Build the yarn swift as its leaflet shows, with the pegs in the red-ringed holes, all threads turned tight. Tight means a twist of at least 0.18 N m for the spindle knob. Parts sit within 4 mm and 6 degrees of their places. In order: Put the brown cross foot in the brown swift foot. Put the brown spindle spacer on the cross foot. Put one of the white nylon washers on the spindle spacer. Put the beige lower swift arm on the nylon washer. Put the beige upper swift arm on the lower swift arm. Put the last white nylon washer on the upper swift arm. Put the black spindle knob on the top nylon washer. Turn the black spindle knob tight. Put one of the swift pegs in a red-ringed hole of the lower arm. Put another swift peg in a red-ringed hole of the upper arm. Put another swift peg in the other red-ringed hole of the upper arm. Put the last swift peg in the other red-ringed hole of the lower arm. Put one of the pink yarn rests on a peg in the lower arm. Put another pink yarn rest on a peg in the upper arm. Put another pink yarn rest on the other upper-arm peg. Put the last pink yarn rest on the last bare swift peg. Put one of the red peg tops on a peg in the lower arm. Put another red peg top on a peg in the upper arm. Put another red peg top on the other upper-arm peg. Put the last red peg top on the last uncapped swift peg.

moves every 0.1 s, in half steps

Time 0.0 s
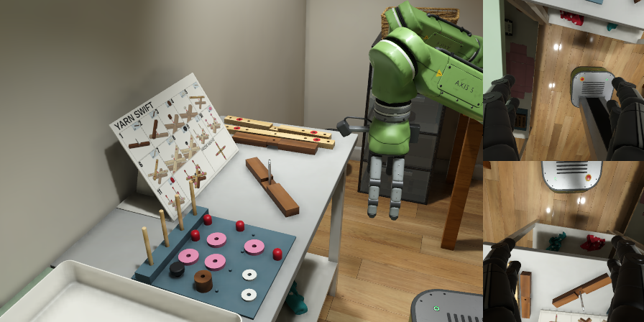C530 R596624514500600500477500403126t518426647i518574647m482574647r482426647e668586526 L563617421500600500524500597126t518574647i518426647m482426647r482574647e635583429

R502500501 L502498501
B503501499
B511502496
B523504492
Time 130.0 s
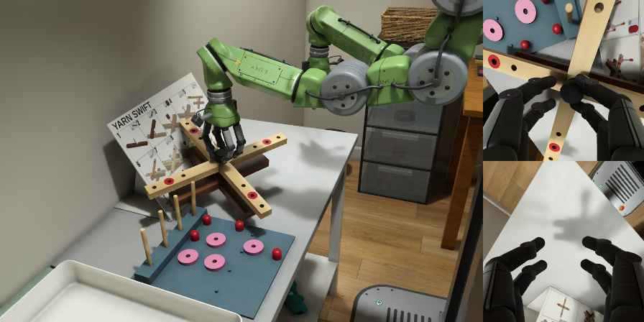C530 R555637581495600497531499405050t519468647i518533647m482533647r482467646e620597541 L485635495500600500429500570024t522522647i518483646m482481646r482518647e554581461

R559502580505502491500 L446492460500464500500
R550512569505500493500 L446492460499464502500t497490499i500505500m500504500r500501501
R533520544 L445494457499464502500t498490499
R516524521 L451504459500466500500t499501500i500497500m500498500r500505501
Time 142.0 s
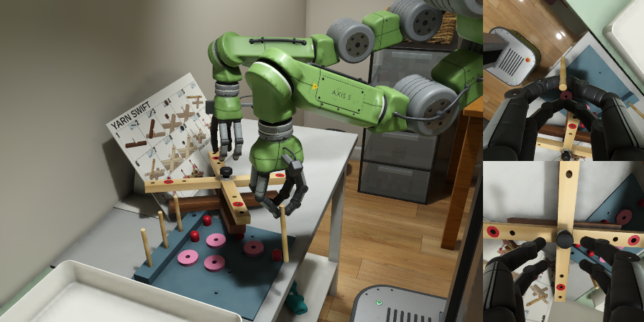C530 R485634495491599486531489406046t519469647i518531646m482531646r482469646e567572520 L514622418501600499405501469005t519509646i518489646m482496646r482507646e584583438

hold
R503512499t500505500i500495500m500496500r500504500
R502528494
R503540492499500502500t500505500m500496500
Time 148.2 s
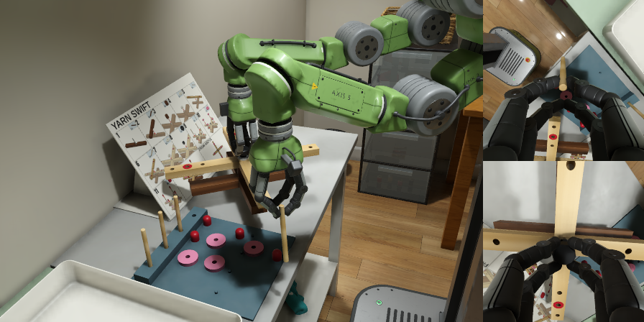C530 R498635502499600500534500406009t519489646i518514646m482512646r482490646e572574519 L513622418502600499405501469005t519509646i518489646m482496646r482507646e584583438

R555500543501492498500
R556504545501492498500i501478490m501477488r501521489
R554508545500492500500
R549514541500492500500i501478490m501477488r501521489
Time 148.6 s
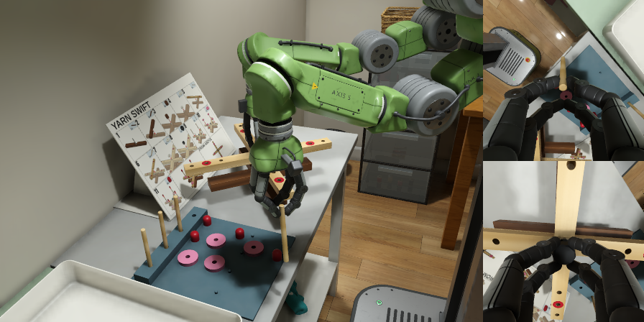C530 R509638511499600500539500408009t519489646i518514646m482512646r482490646e584582525 L514622418501600499405501469005t519509646i518489646m482496646r482507646e584583438

R543520534501492498500i501478490m501477488r501521489
R530528523i501478490m501477488r501521489
R519532513i501478490m501477488r501521489
R510528508i501478490m501477488r501521489
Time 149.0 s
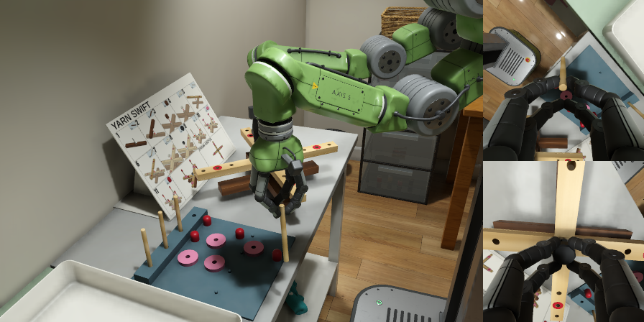C530 R514645516500600500542500409009t519489646i518514646m482512646r482490646e590586527 L514622418501600499405501469005t519509646i518489646m482496646r482507646e584583438

R507522505i501477489m501477487r501521489
R506514502i501478489m501477487r501521489
R504508501i501478489m501477487r501521489
R504504501t498515493i501478490m501477488r501521489
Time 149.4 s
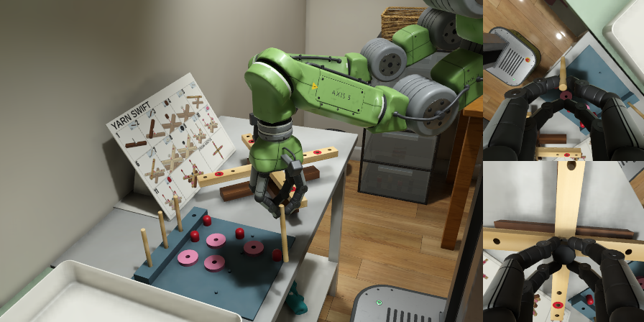C530 R514649516500600500542500409009t519489646i518514646m482511646r482489646e591588527 L513622418501600499405501469005t519509646i518489646m482496646r482507646e584583438

R502502501i501478490m501478488r501521489
R502500501i502478490m501478488r501521489
Ri502478490m501477488r502521489
Ri502478490m502477488r502521489
Ri502478490m502477488r502521489
R504498501t499512494i501483492m501483491r501516492
Rt500504499i500494498m500494498r500506498
Rt500499500i500501500m500501500r500499500
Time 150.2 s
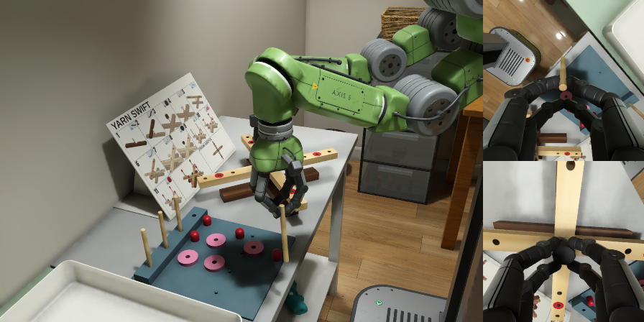C530 R514650516500600500542500409011t519488647i518515647m482513646r482488646e591589527 L514622418501600499405501469005t519509646i518489646m482496646r482507646e584583438

Rt500499500i500501500m500501500r500499500
Rt500498500i500501500m500501500r500499500
Rt500498500i500502500m500502500r500498500
Rt499494500i500505500m500505500r500494500
Rt499487500i500513500m500513500r500486500
Rt499483499i500518499m500519499r500480499
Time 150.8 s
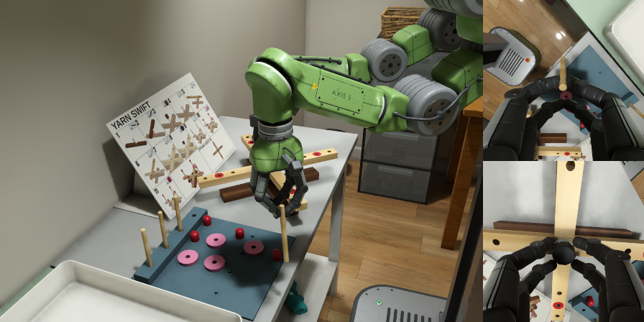C530 R514650516500600500542500409030t519478647i518523647m482521647r482479646e591589527 L514622418501600499405501469005t519509646i518489646m482496646r482507646e584583438

Rt500489500i500511500m500513500r500487500
Ri500504500m500506500r500494500
hold
hold
Ri500499500
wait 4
R502500501
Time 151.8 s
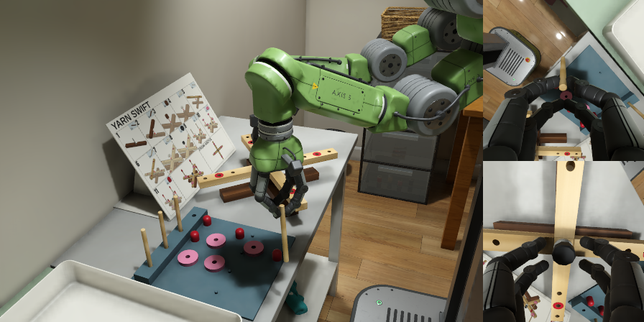C530 R514650516500600500542500409045t519470647i518530647m482530646r482470646e591589527 L514622418501600499405501469005t519509646i518489646m482496646r482507646e584583438

hold
R502500501
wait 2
R502478501 L501498522
R504460508 L499496544
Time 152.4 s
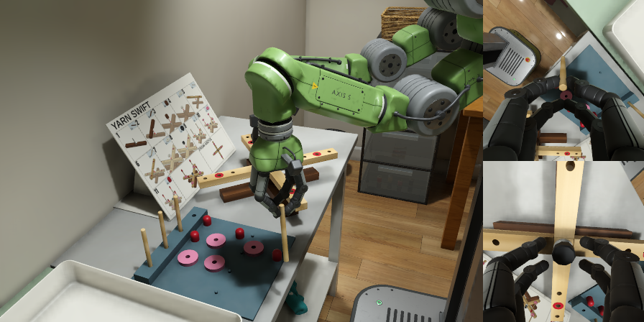C530 R514650516500600500542500409045t519470647i518530647m482530646r482470646e591588527 L514622418501600499405501469005t519509646i518489646m482496646r482507646e584583438

R510460537 L496496571
R518474570 L493496591499500502500
R521484596 L492496607
R522492607 L492494614
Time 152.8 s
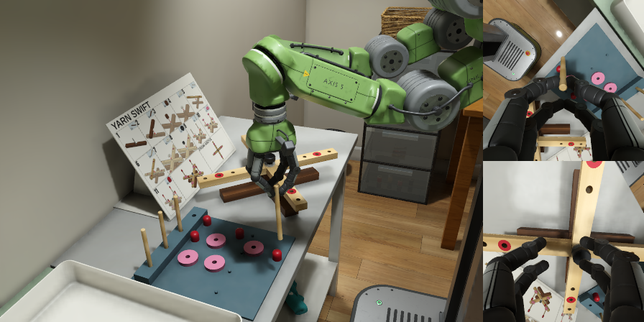C530 R516643526500600500542500409045t519470647i518530647m482530646r482470646e594587532 L512622434501600498405500469005t519509646i518489646m482496646r482507646e585581441

R523496610 L492494614
R523496610e508500520 L492496614e479494518
R523498610e504496518 L492496612e471498522
R523498610e504494518 L492496612500500500500e465502528
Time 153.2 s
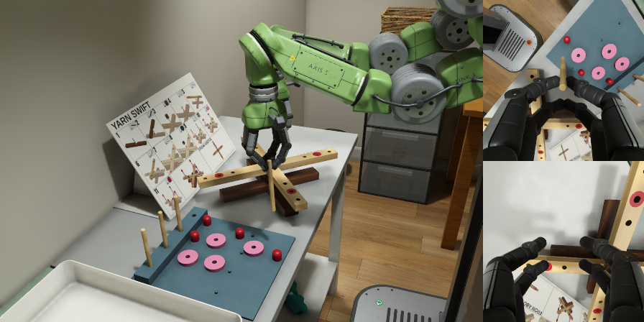C530 R521642552500600499542499409045t519470647i518530647m482530646r482470646e597588539 L510621461501600497405500469005t519509646i518489646m482496646r482507646e581580445

R523498610 L490494613
R523498610 L490496613
R523498610 L492494614
R524498608 L492494614501500503500
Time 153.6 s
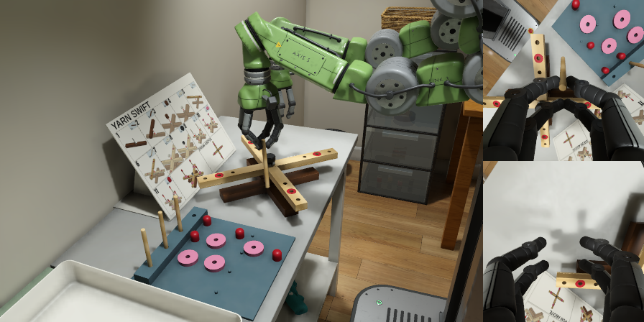C530 R526642576500600499542499409045t519470647i518530647m482530646r482470646e597587547 L508621485501600496405500469005t519509646i518489646m482496646r482507646e573578453

R524498608 L490494613
R524498608 L491496611
R521498598 L491498611
R519496585 L491498611
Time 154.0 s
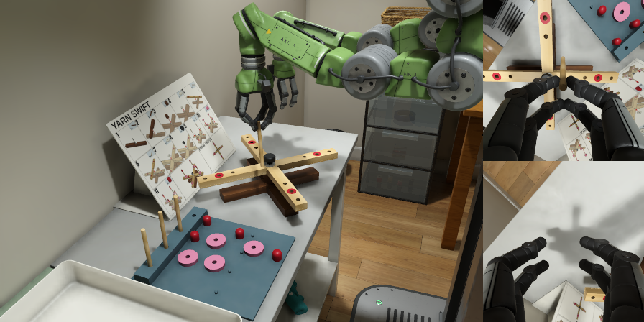C530 R530642599500600499542499409045t519470647i518530647m482530646r482470646e595585557 L506620510500600496405499469005t519509646i518489646m482496646r482507646e565574465

R514496562 L489498611
R510498537 L489500609502500501500
R505498517 L489502609
L490504607501500503500
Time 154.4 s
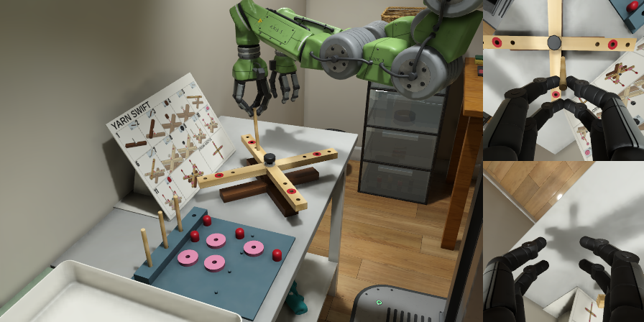C530 R532642608500600499542499409045t519470647i518530647m482530646r482470646e594584562 L504621531501600495405499469005t519509646i518489646m482496646r482507646e556568481

L491506599
L491510586
L492514559
L495516532
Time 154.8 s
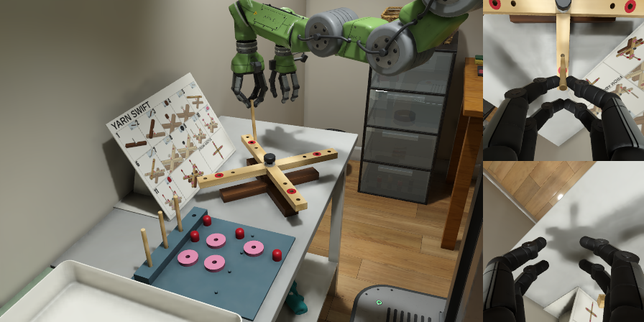C530 R532642609500600500542500409045t519470647i518530647m482530646r482470646e594584562 L502623553500600495405499469005t519509646i518489646m482496646r482507646e551561495

L497510509
hold
L499498496
hold
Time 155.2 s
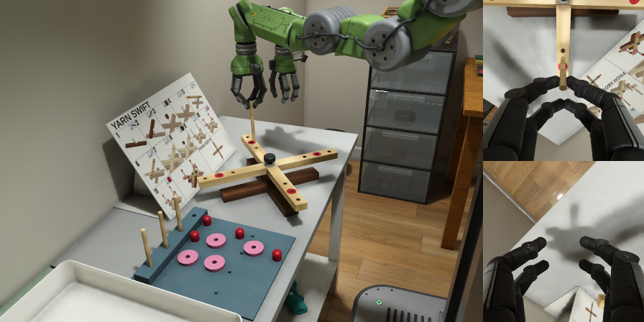C530 R532642609500600500542500409045t519470647i518530647m482530646r482470646e594584562 L501625555500600496405499469005t519509646i518489646m482496646r482507646e550560497

hold
hold
R501498496 L500498494
hold
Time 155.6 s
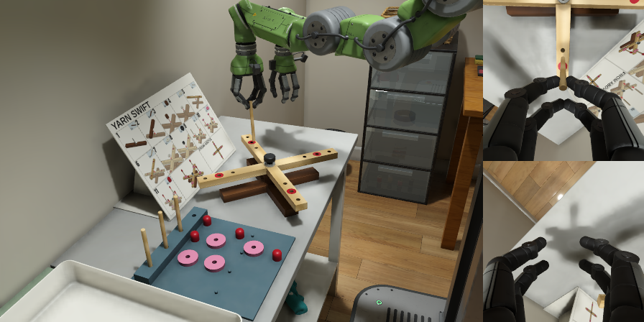C530 R532642609500600500542500409045t519470647i518530647m482530646r482470646e594584562 L501625555500600496405499469005t519509646i518489646m482496646r482507646e550561496

R500498494
hold
hold
R503498499
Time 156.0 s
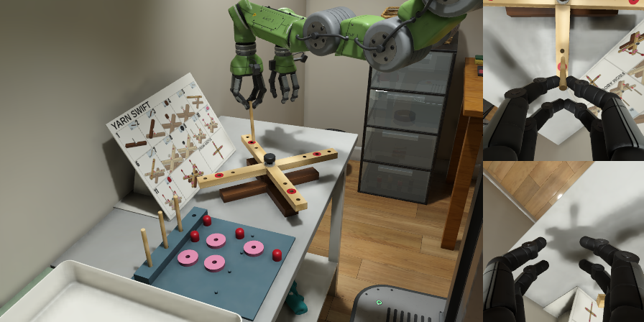C530 R532642608500600500542500409045t519470647i518530647m482530646r482470646e594584561 L501625554500600496405499469005t519509646i518489646m482496646r482507646e550561496

L501496496504500501500
L502492494511500504500
L502492494518500504500
L504498495520500505500
